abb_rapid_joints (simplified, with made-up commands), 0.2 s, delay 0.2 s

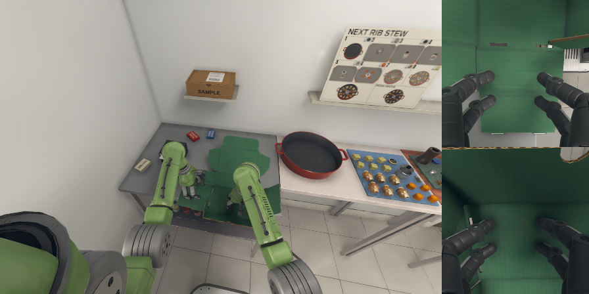R joints -26 -9 52 61 47 -130 -17, 457 -12 17, 2 1 -100, 0 100 1, 54, tips 18 -35 147, 18 35 146, -18 35 146, -18 -35 146. L joints 9 -13 70 43 62 -129 40, 494 196 37, -2 -27 -96, -100 1 2, 54, tips 18 35 146, 18 -35 147, -18 -35 146, -18 35 147. Torso joints 786. Base. Camera 106 14 754, 68 12 -72, 18 -98 0
T_ROB_R: MoveAbsJ [-26.2,-9.4,52.3,61.2,46.9,-130.0,-16.7], v10, fine, tool0;
T_ROB_R: g_MoveTo 53.8;
T_ROB_R: Set_thumb [18.3,-34.6,146.6];
T_ROB_R: Set_index [18.4,35.2,146.4];
T_ROB_R: Set_middle [-18.4,35.4,146.4];
T_ROB_R: Set_ring [-18.4,-34.8,146.3];
T_ROB_L: MoveAbsJ [9.0,-13.3,69.5,42.9,61.8,-128.8,39.6], v10, fine, tool0;
T_ROB_L: g_MoveTo 53.8;
T_ROB_L: Set_thumb [18.1,35.1,146.3];
T_ROB_L: Set_index [18.4,-34.8,146.6];
T_ROB_L: Set_middle [-18.4,-34.5,146.2];
T_ROB_L: Set_ring [-18.4,35.2,146.6];
Set_torso [786.1];
Set_base [0.0,0.0,0.0];

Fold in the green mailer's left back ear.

T_ROB_R: MoveAbsJ [-26.2,-8.6,50.0,60.6,45.6,-127.7,-18.3], v50, fine, tool0;
T_ROB_R: g_MoveTo 61.4;
T_ROB_R: Set_thumb [18.3,-34.7,146.7];
T_ROB_R: Set_index [18.4,41.8,147.8];
T_ROB_R: Set_middle [-18.4,34.5,147.1];
T_ROB_R: Set_ring [-18.4,-29.1,146.7];
T_ROB_L: MoveAbsJ [9.6,15.2,52.8,23.8,56.4,-130.4,39.4], v600, fine, tool0;
T_ROB_L: g_MoveTo 54.1;
T_ROB_L: Set_thumb [19.0,35.5,146.3];
T_ROB_L: Set_index [18.4,-34.8,146.4];
T_ROB_L: Set_middle [-18.4,-34.9,146.3];
T_ROB_L: Set_ring [-18.4,36.0,147.1];
Set_torso [784.9];
Set_base [0.0,-0.1,0.0];
